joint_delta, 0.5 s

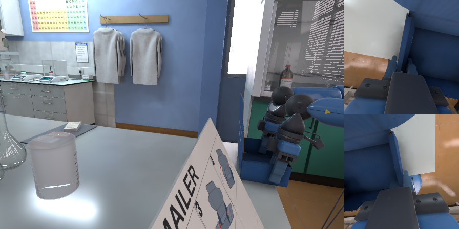R joints -22 -2 93 -4 -81 23, 437 -85 827, 18 0 -98, 0 -100 0, 13. L joints -19 -3 94 -7 -83 19, 436 120 829, 18 6 -98, 0 -100 -6, 28. Torso joints 779. Base. Camera 609 737 1167, 24 -93 -26, -97 -25 3

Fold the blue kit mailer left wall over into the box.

R503500497502501492488 L485508487467489514473 B500500500
